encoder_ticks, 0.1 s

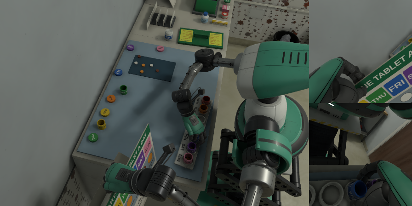R joints 78 25 -72 114 103 -84 -55, 301 50 51, -1 0 -100, -78 62 1, 47, tips 15 16 124, 24 77 125, 7 78 126, -10 39 65, -21 39 59. L joints 135 82 -79 88 96 -88 -3, 495 461 365, 14 -2 -99, -97 20 -14, 0, tips 15 -39 124, 24 -53 125, 7 -52 124, -10 -43 56, -22 -42 51. Torso joints 168. Base. Camera 335 755 1172, 13 -59 -79, -97 -25 2
2936,2330,1228,3349,3220,1093,1419,47,15,16,124,24,77,125,7,78,126,-10,39,65,-21,39,59,3581,2983,1154,3055,3144,1047,2019,0,15,-39,124,24,-53,125,7,-52,124,-10,-43,56,-22,-42,51,168,0,0,2048

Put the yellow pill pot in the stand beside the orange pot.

2956,2326,1252,3350,3242,1080,1444,50,15,14,124,24,79,125,7,79,126,-10,39,65,-21,39,59,3582,2983,1155,3055,3144,1046,2020,0,16,-52,119,23,-48,123,6,-46,121,-10,-42,56,-21,-42,51,168,0,0,2048
